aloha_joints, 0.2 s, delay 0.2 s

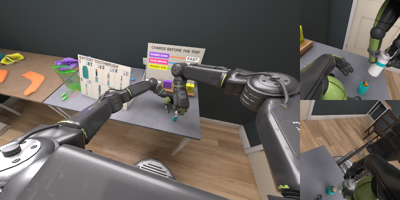R joints 91 6 -109 66 119 -102 -148, 443 -59 133, 2 3 -100, -91 -42 -3, 17, tips 15 30 124, 24 60 126, 6 62 125, -10 43 56, -22 42 51. L joints 58 12 -69 44 120 -70 -32, 482 -33 55, -65 -39 -65, -51 86 0, 55, tips 15 -12 124, 24 -81 125, 6 -82 125, -10 -40 66, -21 -39 59. Torso joints 457. Base. Camera 98 21 619, 59 17 -79, 27 -96 0
[1.007, 0.204, -1.209, 0.768, 2.096, -1.214, -0.552, 0.57, 0.015, -0.012, 0.124, 0.024, -0.081, 0.125, 0.006, -0.082, 0.125, -0.010, -0.040, 0.066, -0.021, -0.039, 0.059, 1.594, 0.111, -1.910, 1.149, 2.077, -1.787, -2.580, 0.17, 0.015, 0.030, 0.124, 0.024, 0.060, 0.126, 0.006, 0.062, 0.125, -0.010, 0.043, 0.056, -0.022, 0.042, 0.051, 0.457, 0.000, 0.000, 0.000]

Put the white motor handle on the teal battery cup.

[1.007, 0.205, -1.209, 0.769, 2.096, -1.214, -0.552, 0.57, 0.015, -0.012, 0.124, 0.024, -0.081, 0.125, 0.006, -0.082, 0.125, -0.010, -0.040, 0.066, -0.021, -0.039, 0.059, 1.584, 0.068, -1.919, 1.115, 2.068, -1.815, -2.605, 0.02, 0.016, 0.048, 0.118, 0.022, 0.051, 0.123, 0.006, 0.054, 0.122, -0.011, 0.042, 0.056, -0.022, 0.042, 0.051, 0.457, 0.000, 0.000, 0.000]
